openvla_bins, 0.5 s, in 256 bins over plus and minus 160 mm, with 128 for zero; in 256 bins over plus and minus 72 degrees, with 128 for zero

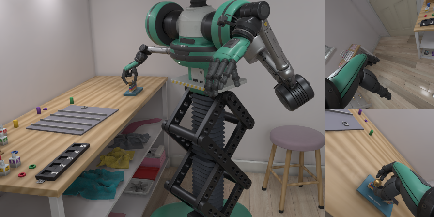R -200 -163 2117, 3 95 32, -100 1 4, 29, tips 15 25 124, 24 69 125, 6 69 125, -10 41 65, -22 40 58. L 167 -60 945, 4 95 31, 79 -22 58, 96, tips 15 12 123, 21 -106 124, 4 -106 125, -13 -107 122, -28 -104 102. Base. Camera 576, -4 -95 -31

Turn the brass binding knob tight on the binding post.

129 127 128 128 128 127 10 128 131 128 128 124 128 128 124 128 128 128 128 128 128 128 128 128 128 128 128 128 255 128 128 128 128 128 128 128 128 128 128 128 128 128 128 128 128 128 128
